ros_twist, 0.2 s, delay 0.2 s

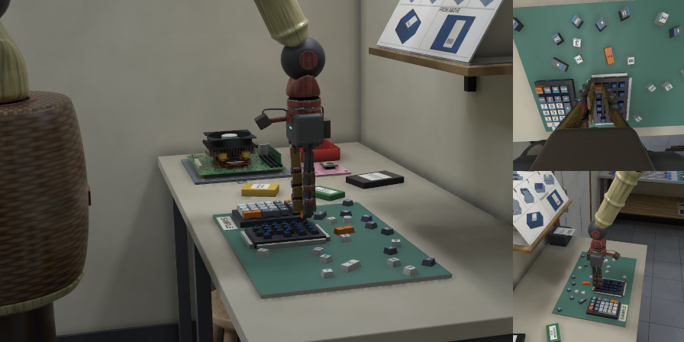R 607 -55 64, 0 -1 -100, -6 -100 1, 15. Base. Camera 131 -1502 483, 25 94 -23, 96 -26 -3

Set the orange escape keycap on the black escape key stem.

twist: {linear: {x: -0.002, y: 0.001, z: -0.028}, angular: {x: 0.00, y: 0.00, z: 0.00}}
gripper: {position: 0.014}
cmd_vel: {linear: {x: 0.000, y: 0.000}, angular: {z: 0.00}}
